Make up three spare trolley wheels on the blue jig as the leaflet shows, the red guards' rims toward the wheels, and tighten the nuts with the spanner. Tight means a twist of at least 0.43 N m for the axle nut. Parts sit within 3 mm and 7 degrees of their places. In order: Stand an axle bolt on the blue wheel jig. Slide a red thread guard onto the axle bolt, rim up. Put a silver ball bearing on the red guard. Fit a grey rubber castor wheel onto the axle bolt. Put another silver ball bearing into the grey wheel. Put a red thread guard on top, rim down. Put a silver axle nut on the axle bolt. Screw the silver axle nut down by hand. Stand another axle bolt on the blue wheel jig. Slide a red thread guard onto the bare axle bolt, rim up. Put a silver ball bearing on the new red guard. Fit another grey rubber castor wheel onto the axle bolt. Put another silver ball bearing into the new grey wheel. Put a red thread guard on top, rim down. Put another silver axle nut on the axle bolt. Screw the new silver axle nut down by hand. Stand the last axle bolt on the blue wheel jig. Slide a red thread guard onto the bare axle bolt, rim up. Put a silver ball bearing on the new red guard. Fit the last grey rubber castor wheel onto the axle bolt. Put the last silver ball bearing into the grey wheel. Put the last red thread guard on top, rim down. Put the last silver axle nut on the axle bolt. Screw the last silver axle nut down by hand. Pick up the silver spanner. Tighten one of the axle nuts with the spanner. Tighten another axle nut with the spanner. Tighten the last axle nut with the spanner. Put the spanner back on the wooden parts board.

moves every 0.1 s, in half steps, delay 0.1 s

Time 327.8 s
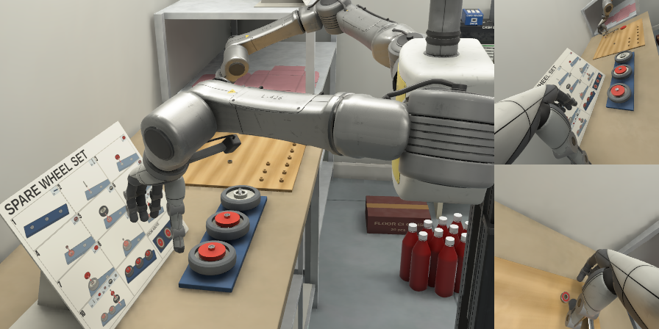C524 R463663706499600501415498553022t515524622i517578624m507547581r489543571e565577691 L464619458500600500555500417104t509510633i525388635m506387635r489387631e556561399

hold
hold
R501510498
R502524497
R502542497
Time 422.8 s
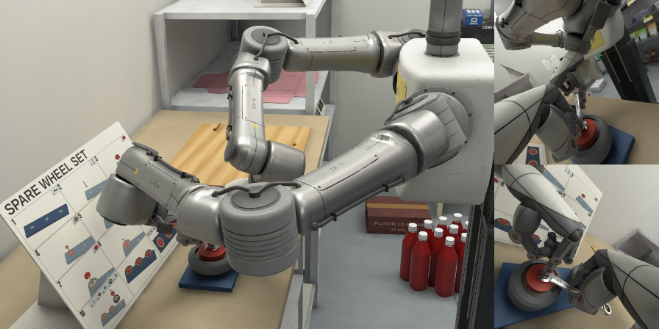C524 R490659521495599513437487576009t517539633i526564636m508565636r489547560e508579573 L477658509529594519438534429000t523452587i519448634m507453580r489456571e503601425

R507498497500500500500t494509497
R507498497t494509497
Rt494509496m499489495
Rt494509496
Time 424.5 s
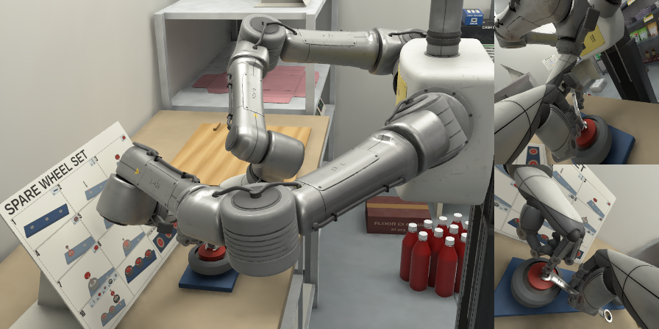C524 R488659523498600507422494563009t516536634i526562635m507561635r489547560e507572580 L477658509529594519438533429000t523452587i519448635m507453580r489456571e504601425

Rt494513496
Rt494513495
Rt494513495
Rt494513495
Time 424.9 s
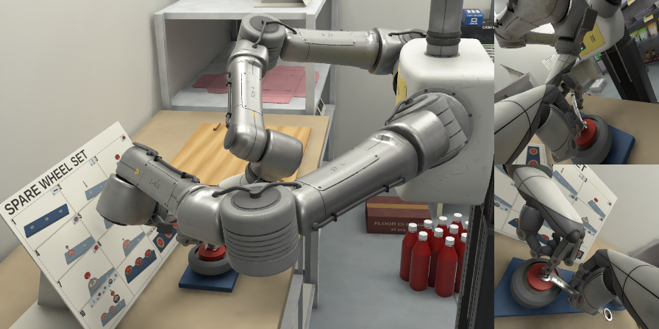C524 R488659523498600507423494563009t516536634i526562635m507561635r489547560e507573580 L477658509529594519438534429000t523452587i519448635m507453580r489456571e503601425

R499500502t494513496
Rt494513496
Rt494513496
Rt495513496
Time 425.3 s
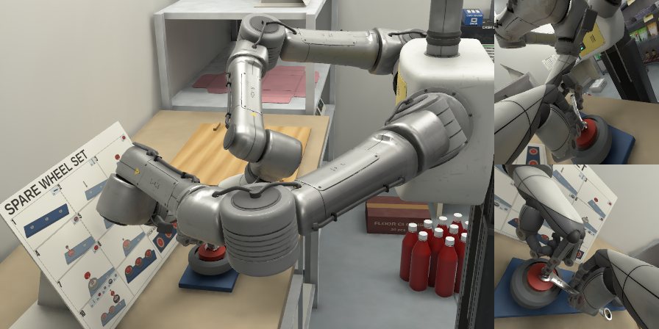C524 R488659523498600507423494563009t516536634i526562635m507561635r489547560e507573580 L477658509529594519438533429000t523452587i519448635m507453580r489456571e503601425

Rt495513496
R504498505t495513495
R507498511t495513495
R510498518t495513496 L503510502i500502499
R510498522t495513496 L503504502
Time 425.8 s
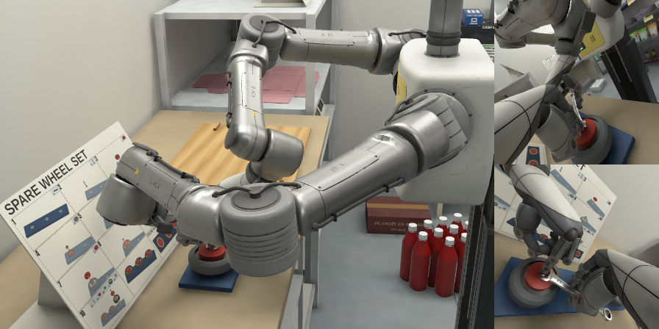C524 R489659525498600507423494563009t516536633i526562635m507561635r489547560e506572582 L477658509529594519438534429000t523452587i519448635m507453580r489456571e503601425

R509488524t495513496 L503492502i500503499
R507474523t495513496 L503476502
R506468536500494500500t495513496m499494497 L506464518i500501500
R504478561500484500500t495513496 L511460540i500499500e485488517
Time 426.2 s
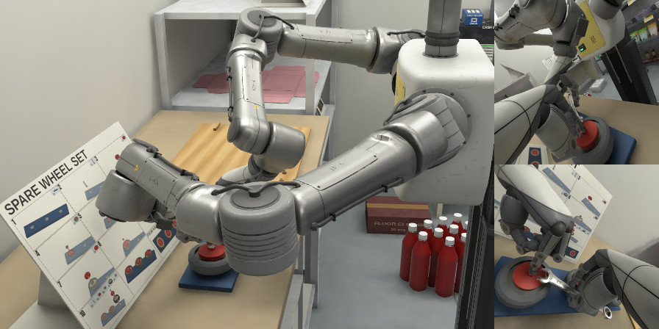C524 R490655530498600507422494562009t516536634i526561635m507561635r489547560e506568587 L477654510528594519438533429000t523452587i519450634m507453580r489456571e503600424

R504490585500476500500t495513496 L515472563i500498501e475494529
R502496595500474500500t495514496 L517486576i500498501e471502536
R502498595501472498500t495514496 L517498579e470514540
R502496593501472498500t495514496 L517498579e469510542
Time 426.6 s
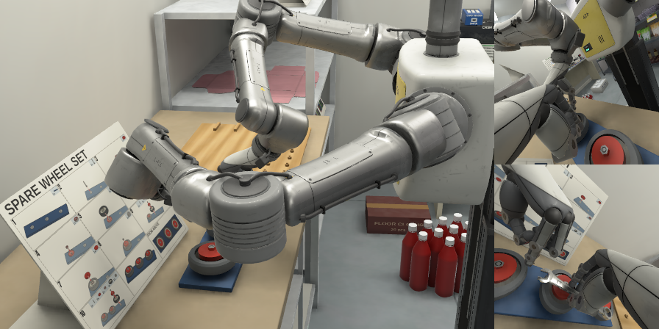C524 R490654548497600506412494547009t516536634i526561635m507561635r489547560e506562607 L480651524529594518438533429000t523452587i519449634m507453580r489456571e498599431

R502500584500476500500t495513495 L518500577
R502504572500482500500t495513495 L518500574
R503506551500490500500t495513495 L515498563
R503510530t495513496 L511498542
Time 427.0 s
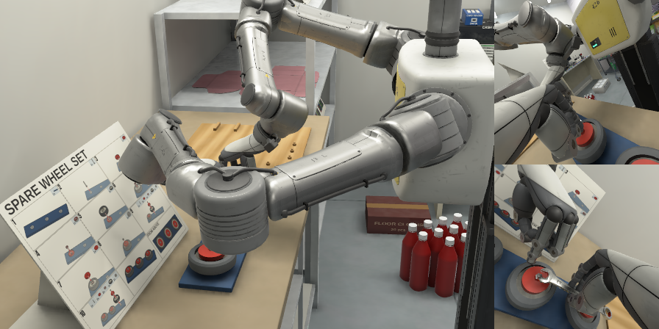C524 R490655562496600505406495534009t516536633i526561635m507561635r489547560e510560623 L483651538529594518438533429000t523452587i519448635m507453580r489456571e493601439

R503508511t495513496 L507498523
R501504503t495513496 L504498512
R502502501t495513496
Rt495514496 L504500505500500500500
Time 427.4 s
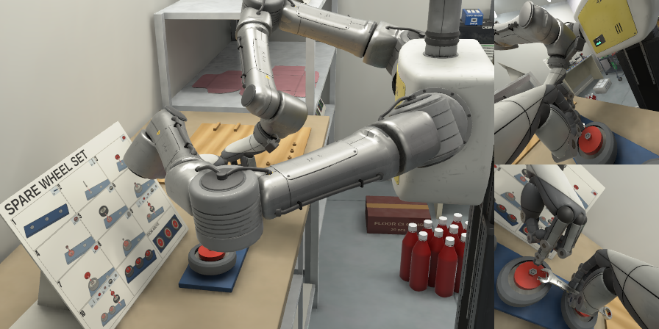C524 R490656564496600505406495534009t516536634i526561635m507561635r489547560e510561624 L483651542528594519438533429000t523452587i519448635m507453580r489456571e492602441

Rt495514496
Rt495513496
Rt495513496
Rt495513496
Rt495514496
Rt495514496 L502498501
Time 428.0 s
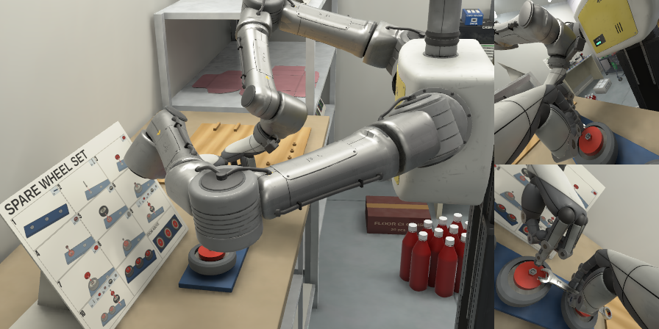C524 R490656564496600505406495534009t516536634i526561635m507561635r489547560e510561624 L484651542529594519438533429000t523452587i519448635m507453580r489456571e492602441

Rt495514495
R503498502t495514495
Rt495513495
R503498502t495513495
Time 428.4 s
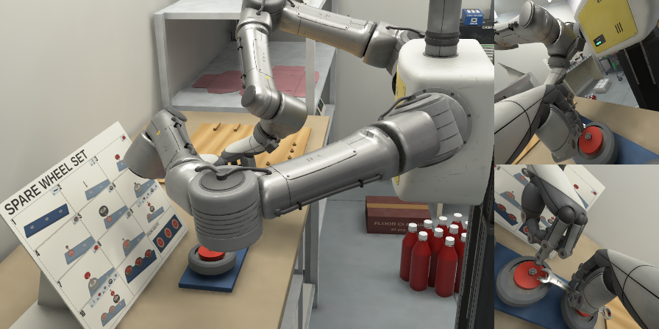C524 R490656564496600505406495534009t516536634i526561635m507561635r489547560e510561624 L483651542529594519438533429000t523452587i519448635m507453580r489456571e492602441

Rt495513496
Rt495513496
Rt495513496 L503500502
R502500501t495514496 L503510502
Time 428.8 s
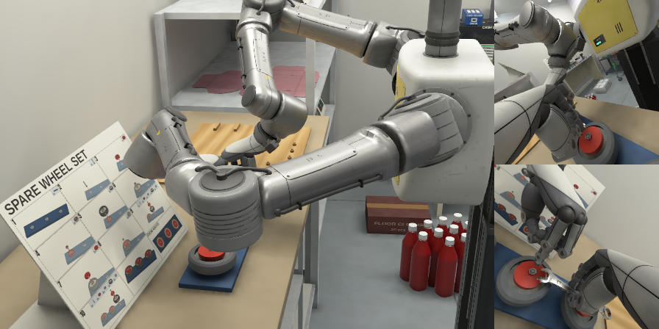C524 R490656564496600505406495534009t516536634i526561635m507561635r489547560e510561625 L483651542529594519438533429000t523452587i519448635m507453580r489456571e492602441

Rt495514496 L503522499
R503504499t495513496 L503528499
R503504499t495513495 L502524501e497510508
R501506498t495514495 L502520501
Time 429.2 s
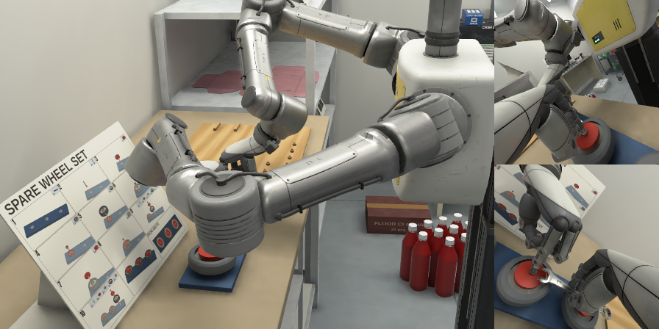C524 R490657564496600505406495534009t516536634i526561635m507561635r489547560e509561624 L484656542529594519438533429000t523452587i519448635m507453580r489456571e492605442

R500504500t495513496 L502514501
R501506498499502502500t495513496 L503514502
R502504497t495513496 L502512501
R500502493t495514496 L502512501
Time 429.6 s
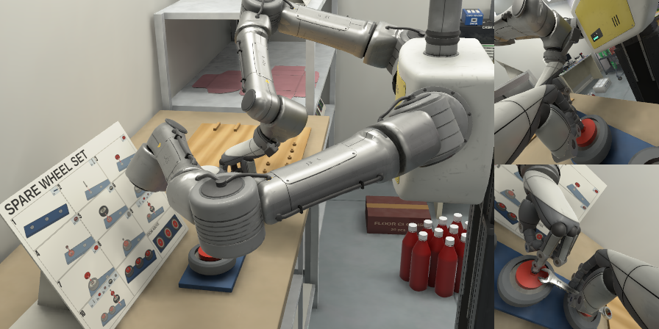C524 R490659563496600505406494535009t516536634i526561635m507561635r489547560e509563623 L484658542529594519438533429000t523452587i519448635m507453580r489456571e492606442

R497500489t495514496
R500500486t495514496 Li499501500
R501498487t495513495
R501498487t495514495 L503512502
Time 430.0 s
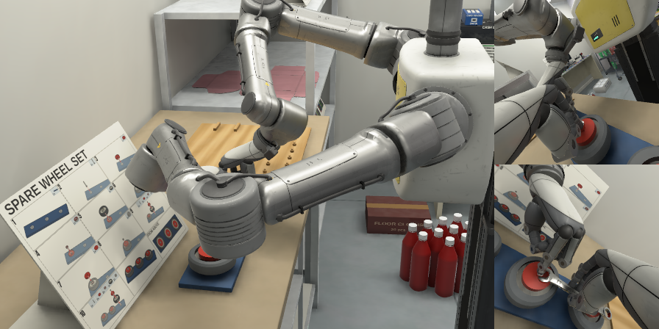C524 R490659560496600505406494535009t516536634i526561635m507561635r489547560e508563620 L483658542529594519438533429000t523452587i519448635m507453580r489456571e492606442

R499498490t495513495
R501498494500504500500t495513496m500495498
R507498497500508500500t495513496
R508498498500510500500t495513496 Li499499500
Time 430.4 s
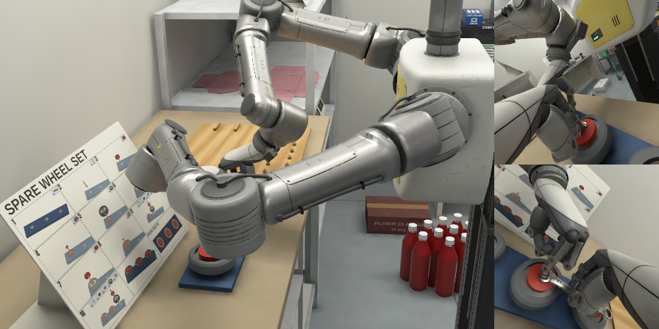C524 R490659558496600505408494538009t516536634i526561635m507561635r489547560e507564618 L484658542529594519438533429000t523452587i519449634m507453580r489456571e492606442

R507498500500510500500t495513496
R504498500t495513495 Li499498501
Rt495513496 Li499499500
Rt495513496i498493497 Li499499500
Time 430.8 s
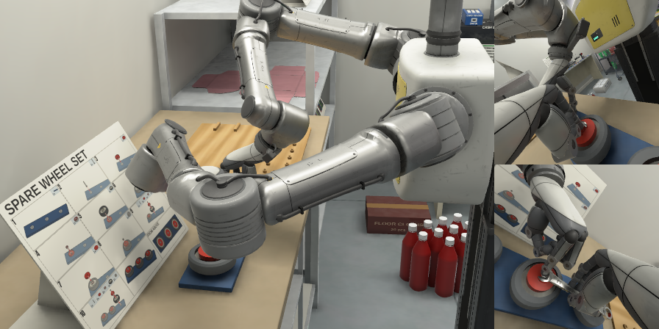C524 R491659558496600506409494542009t516536633i526562635m507562635r489547560e507564617 L484658542529594519438533429000t523452587i518448635m507453580r489456571e492606442

Rt495513496m499494497 Li500501500
Rt495513496 Li500502499
R503498499500502500500t495513496 Li500501500
R508498498501510503500t495513496 Li500502500
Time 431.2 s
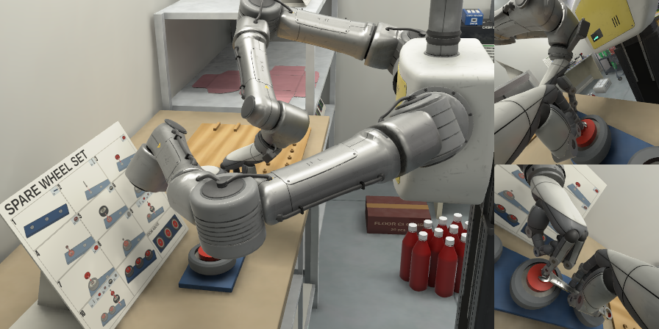C524 R491659558496600506409494542009t516536634i525562635m507562635r489547560e507564617 L484658542529594519438534429000t523452587i518448635m507453580r489456571e492606442

R512498496501518503500t495513496
R517500492502528504500t495513496 Li500501500
R520500491502534504500t495512496 Li499500500
R522500488504536505500t494512496
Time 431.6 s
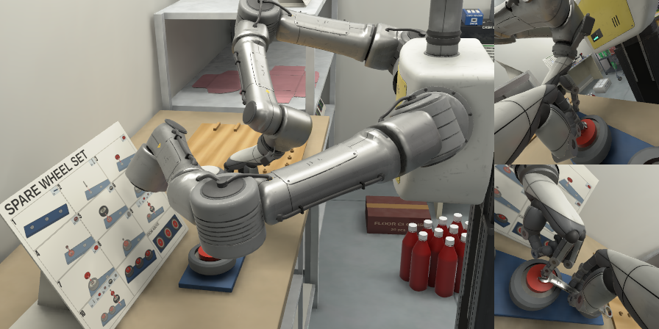C524 R493659557495600508419491557009t516537634i526562635m507563635r489547560e506567610 L484658542529594519438533429000t523452587i519448635m507453580r489456571e492606442

R523500486504536505500t494512496e496506446 Li500501500
R520500487505532503500t494511496m500492496e501492442
R516498489503526502500t494510497i499491497e506482445
R512498491502516501500t494509497m499490496e505486465 Li499499500
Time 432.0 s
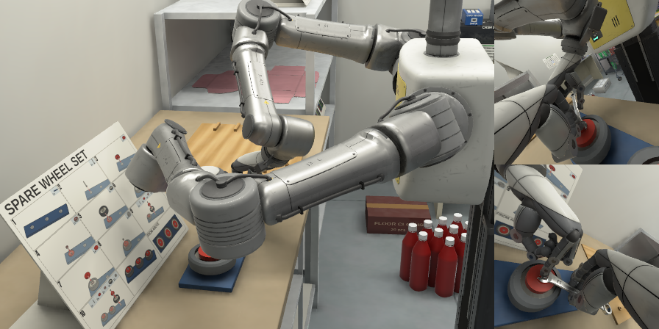C524 R496659555494599512434487574009t517539633i526563636m508565636r489547560e506566599 L484658542529594519438533429000t523452587i519449634m507453580r489456571e492606442

Rt494509497
Rt494509497m499489495
Rt494509497 Li499499500
Rt494509497
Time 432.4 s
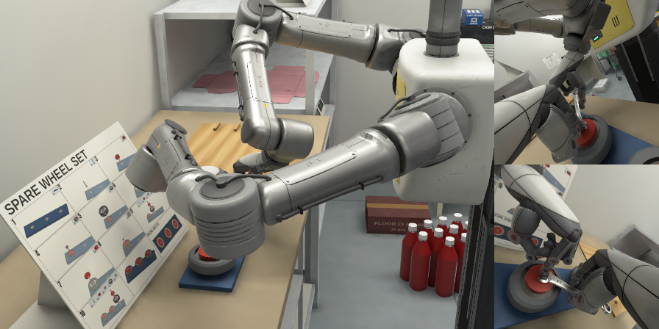C524 R497659554494599513436486575009t517539633i527563636m508565636r489547560e506565597 L484658542529594519438533429000t522452587i519450634m507453580r489456571e492606442

Rt494509497
R504500498498498499500t494509497
R500500504496488495500t494509497
R494498510493476493500t494508497
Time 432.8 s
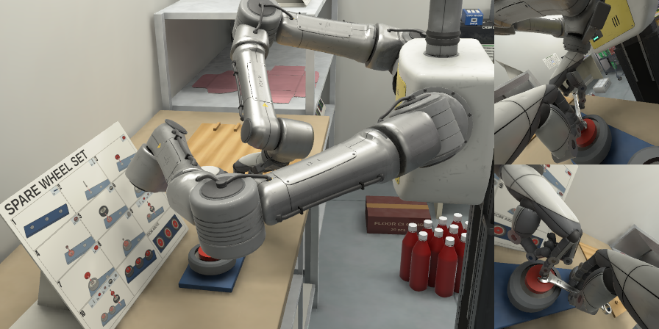C524 R496659555495599512433488574009t517539633i527563636m508564636r489547560e506565599 L484658542529594519438533429000t522453587i519450634m507453580r489456571e492606442

R490498513493472493500t494509497
R488498512494474494500t495511496m499492496 Li499498501
R493498507496484495500t495513496i498493498m499494498
Rt495513496m499495498 Li499496501
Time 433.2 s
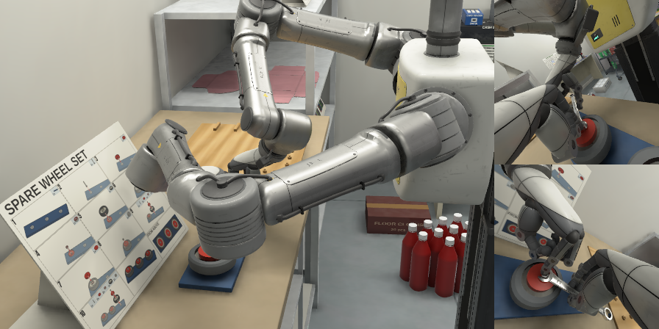C524 R494659556498600507422494562009t516536634i526561635m507561634r489547560e507562607 L484658542529594519438533429000t522452587i519449634m507453580r489456571e492606442

R502500501500498500500t495513496
Rt495513495 Li499496501
R501498503t495513496
R504498509t495513496m500494497 Li499495501
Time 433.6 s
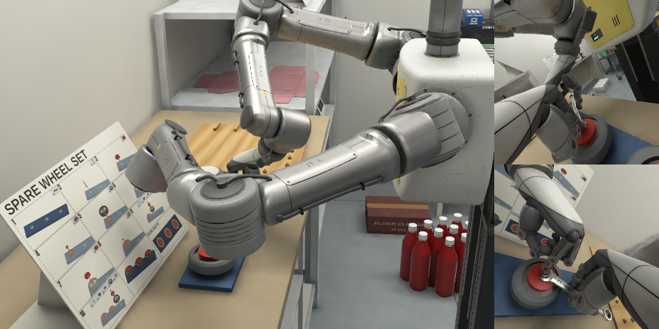C524 R494659556498600507421494561009t516536634i526561635m507561635r489547560e507562607 L483658542529594519438533429000t522452587i519449634m507453580r489456571e492606442

R507498516t495513496
R510498522t495513496 L502506504
R511496523t495513496 L502500504
R509484524t495513496 L504486505i499495502
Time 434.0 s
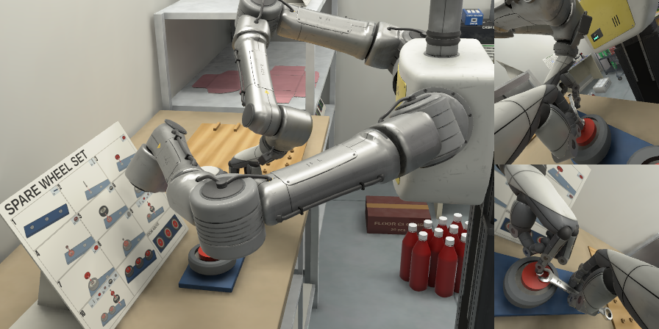C524 R496659560497600507421494561009t516536634i526561635m507561635r489547560e507561610 L483658542529594519438533429000t522452587i519449634m507453580r489456571e492606442

R505470526t495513496 L505470508
R505472545500492500500t495514496 L508460526i499498500
R505482569500482500500t495514496m499495498 L513462548i500502499e481486535
R504492589500476500500t495514496 L516476569i500503499e475492548
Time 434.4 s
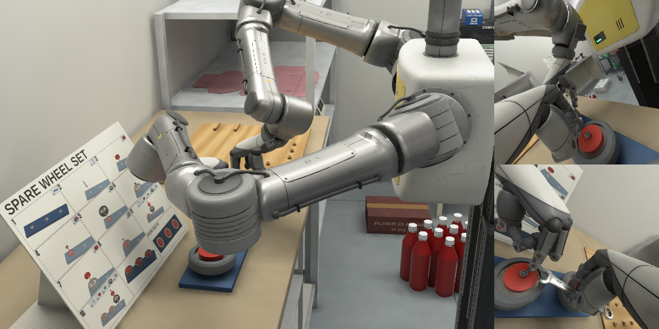C524 R496654568497600506418494556009t516536634i526561635m507561635r489547560e510556620 L484652546529594519438533429000t523452587i518446635m507453580r489456571e490603445

R502496595497472501500t495514495 L518492577i501505499e473502559
R503500594497472501500t495513495m500494497 L519500580i501503499e476510558
R504498589500472500500t495513495 L518498577i500500501e476510565
R505502579500478500500t495513496 L519500575e479510565
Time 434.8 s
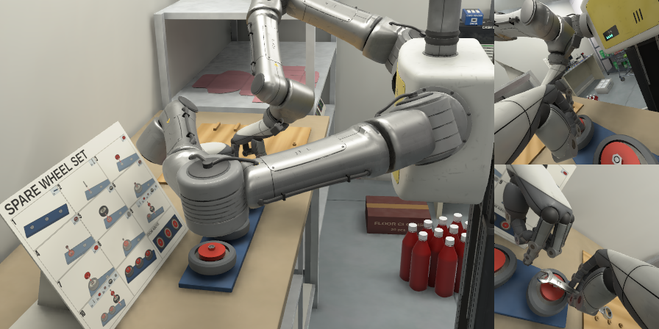C524 R497654587496600504408495539009t516536634i526561635m507561635r489547560e520552643 L488651562529594518438533429000t523452587i519449634m507453580r489456571e485603457

R505504564500484500500t495513496 L517500572e482506559
R503508542t495513496 L513500555e487504548
R502508520t495513496 L510500534
R501506506t495514496 L505500515
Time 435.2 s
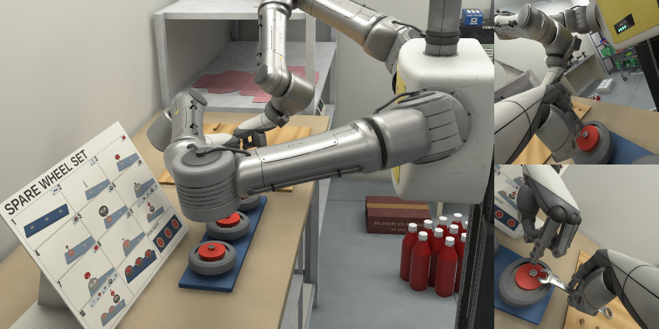C524 R497656597496600504405495532009t516536634i526561635m507561635r489547560e527552653 L490651574529594518438533429000t523452587i519449634m507453580r489456571e482604466

R503504499t495514496 L503498507
Rt495514496
Rt495513495
Rt495513495
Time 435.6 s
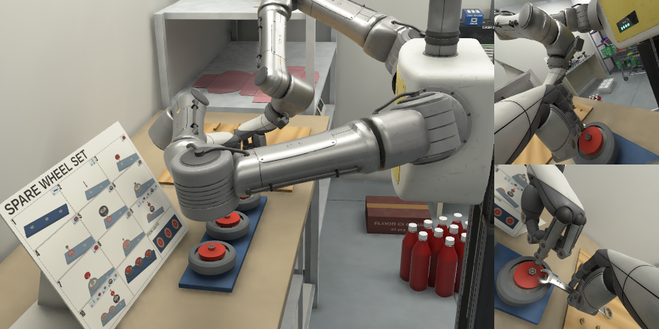C524 R497656597496600504406495532009t516536634i526561635m507561635r489547560e527552653 L491651575529594518438533429000t523452587i519449634m507453580r489456571e482604467

Rt495513495
Rt495513496m500495498
Rt495513496
Rt495513496
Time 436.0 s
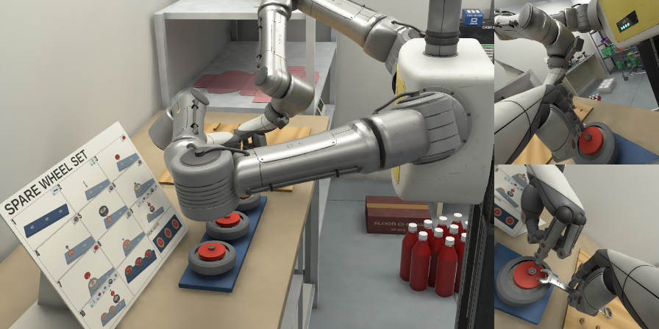C524 R497656597496600504406495532009t516536634i526561635m507561635r489547560e526552653 L491651575529594519438533429000t523452587i519449634m507453580r489456571e482604467

Rt495513496
R501498498t495513496
Rt495513496 L502498497
Rt495513496
Rt495513496
Rt495513496
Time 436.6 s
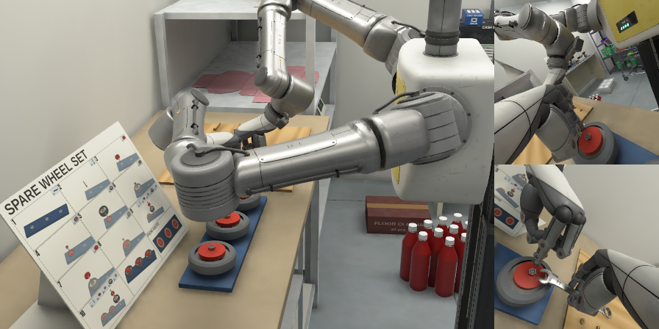C524 R497656597496600504406495532009t516536634i526561635m507561635r489547560e526552653 L491651575529594519438533429000t523452587i519449634m507453580r489456571e482604467

Rt495513496
R501500498t495513496 L502506501
R501502498t495513496 L502518501
R501504498499500502500t495513496 L501526498
R501504498499502502500t495513496 L501526498
R502506497t495513496 L503522499
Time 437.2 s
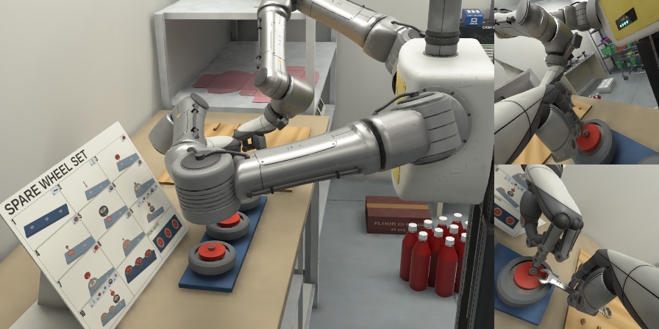C524 R497657597495600504406494532009t516536634i526561635m507561635r489547560e526553653 L490655575529594518438533428000t523452587i519449634m507453580r489456571e483607467

R500506496t495513496 L504516500
R501506494500502500500t495513496 L503514499
R501504491t495513496 L503512499
R501502487t495513496 L501514498
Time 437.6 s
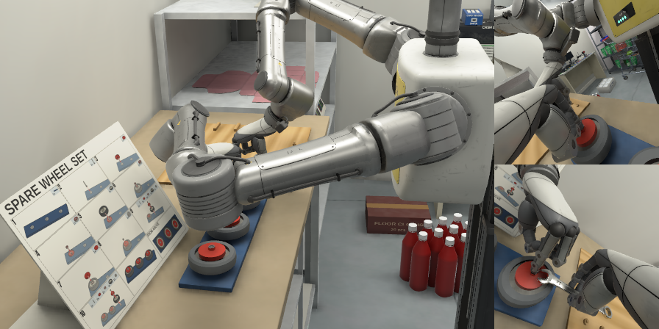C524 R497659596495600504406494534009t516536634i526561635m507561635r489547560e524555652 L491658575529594519438533429000t523452587i519448634m507453580r489456571e483609467

R501500484t495513496
R499498483t495513496i499493497
R499498483t495513496
R501498487499502502500t495513496
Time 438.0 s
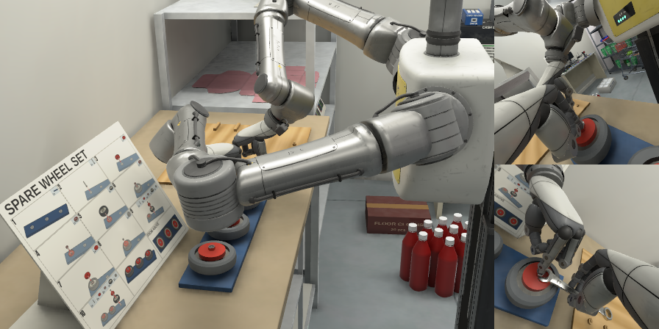C524 R496659593495600504406494534009t516536634i526561635m507561635r489547560e522556649 L490658575529594519438533429000t523452587i519448635m507453580r489456571e483609467

R504498493499506502500t495513496
R507498497500510500500t495513496
R508500498500510500500t495513496
R507500497500508500500t495513496
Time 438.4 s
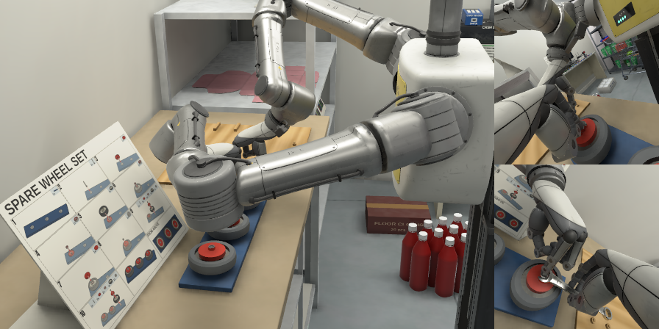C524 R497659591495600504408494539009t516536634i526561635m507561635r489547560e520556646 L490658575529594519438533429000t523452587i519448634m507453580r489456571e483609467

Rt495513496
Rt495513496
Rt495513496
Rt495513496
R504498498502504501500t495513496 Li499500500
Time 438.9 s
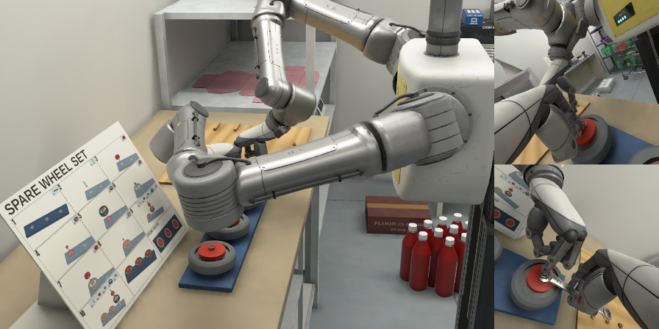C524 R498659591495600504409494541009t516536634i526561635m507561635r489547560e520557646 L490658575529594519438533429000t523452587i519448634m507453580r489456571e483609467

R509498496502514501500t495513496
R514498492502524504500t495513496
R518500490502530504500t495512496m499494497
R522500488502534504500t495512496m499493497
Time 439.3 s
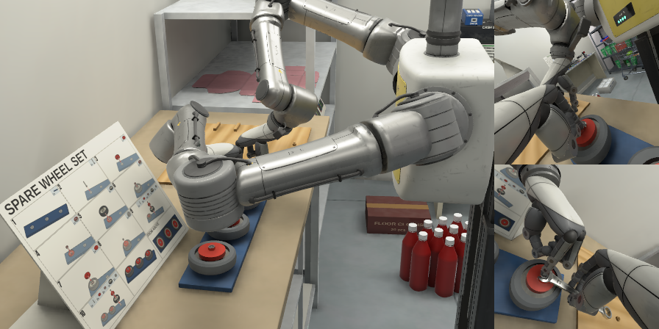C524 R499659590494600506415492551009t516537634i526562635m507562635r489547560e516559640 L491658575529594519438533429000t523452587i519448634m507453580r489456571e483609467

R523500486504536505500t495512496
R521500485504536505500t495511496e473518448
R518500485503530502500t495510497m499491496
R515500488502522501500t495510497
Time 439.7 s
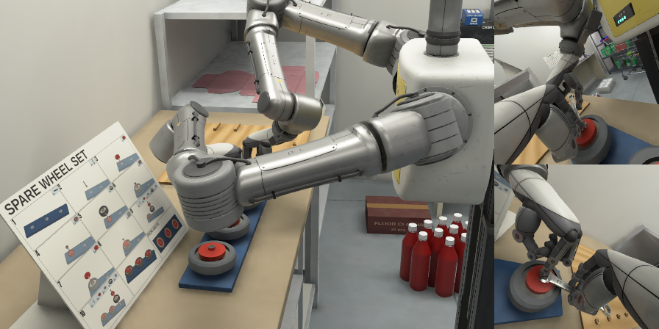C524 R503659588492599510430488570009t517538633i527563636m507564636r489547560e511562631 L490658575529594519438533429000t523452587i519449634m507453580r489456571e483609467

R510500492502512501500t495509497
Rt495509497i498490497m499489495 Li499499500
Rt495508498
Rt495508497 Li499498500
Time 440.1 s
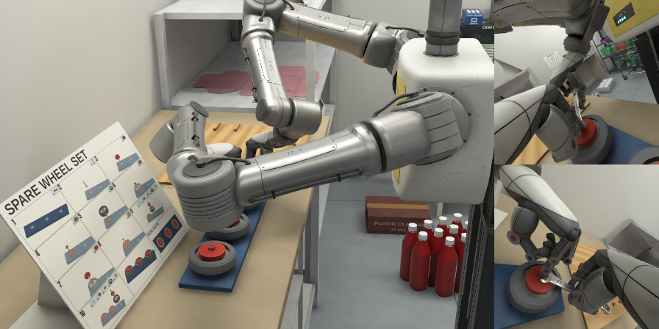C524 R503659587492599512435486575009t517539633i527563636m507565636r489547560e510564629 L490658575529594519438533429000t523452587i519450634m507453580r489456571e483609467

Rt495509497 Li499497501
R503498499497494498500t495509497i497490496 Li499498500
R497498505494482494500t495508497 Li499497501
R491498511493474493500t495508497 Li499496501
R488498512493472493500t495510497
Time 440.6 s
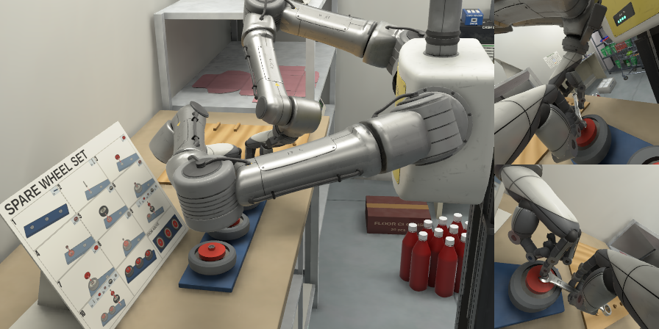C524 R503659588494599509429490570009t516537634i526562635m507563635r489547560e512562634 L490658575529594519438533429000t522452587i519449634m507453580r489456571e483609467

R492498509496480495500t495512496i499492497m500493496
R497498505498490496500t496514496i499493498m500495498 Li499495501
Rt496514496i499494498
Rt496514496
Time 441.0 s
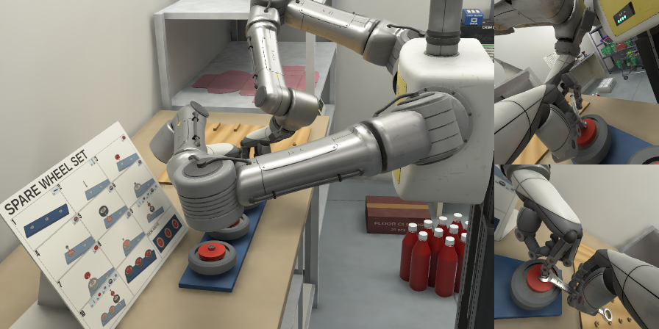C524 R501659589497600505421494562009t516536634i526561635m507561635r489547560e515560639 L490658575529594519438533429000t522452587i519449634m507453580r489456571e483609467

Rt496513496m499494497 Li498494501
Rt496513496
Rt496513496 Li498493502
R499500502t496513495 Li498492502
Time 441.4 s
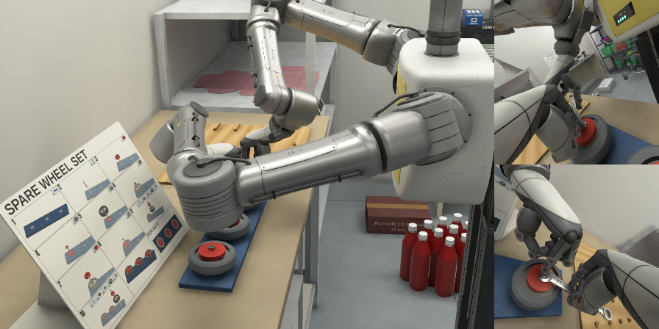C524 R501659589497600505422494562009t516536634i526561635m506561635r489547560e515560639 L490658575529594519438533429000t522452587i519449634m507453580r489456571e483609467

Rt496513495
Rt496513495
Rt496513496 Li498492502
Rt496513496 Li498491502
R502500501t496513496
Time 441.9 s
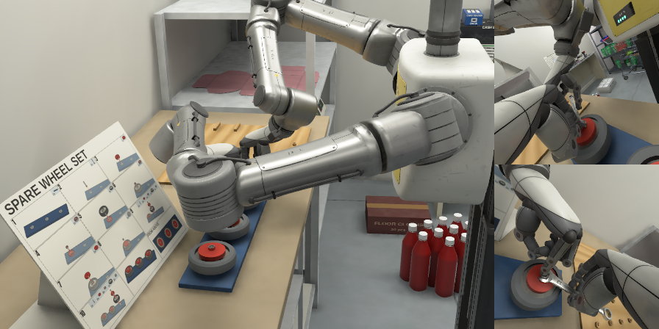C524 R501659589497600505421494562009t516536634i526561635m506561635r489547560e515560639 L490658575529594519438533429000t523452587i518448635m507453580r489456571e483609467

R505500508t496514496 Li498491502
R507498516t496514496 Li498490502
R510496522t496514496 L503508502i498492501
R510494522t496514496 L503502502e498494503
